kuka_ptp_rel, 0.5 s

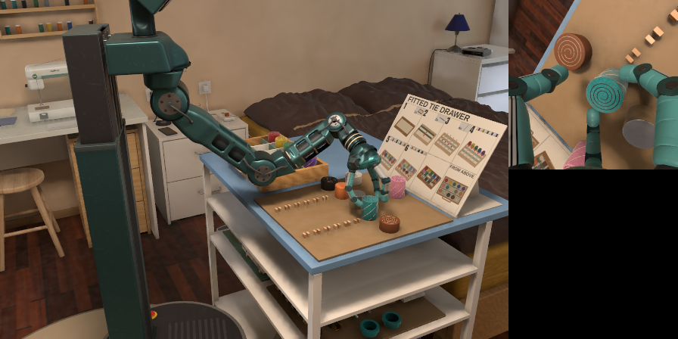R joints 0 41 83 -55 -85 -132, 638 -145 76, 18 -38 -91, -40 81 -42, 67, tips 0 -41 152, 37 21 152, -37 21 152. Torso joints 500. Base. Camera 134 -1371 724, 12 91 -39, 99 -14 -3

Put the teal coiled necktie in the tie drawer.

PTP_REL {A1 0.03, A2 -0.06, A3 -0.38, A4 -0.02, A5 0.15, A6 0.13}
GRIP(46.4)
SET_thumb({thumb_x 0.0, thumb_y 12.1, thumb_z -0.3})
SET_index({index_x -11.1, index_y -6.6, index_z 0.4})
SET_middle({middle_x 10.9, middle_y -6.5, middle_z 0.4})
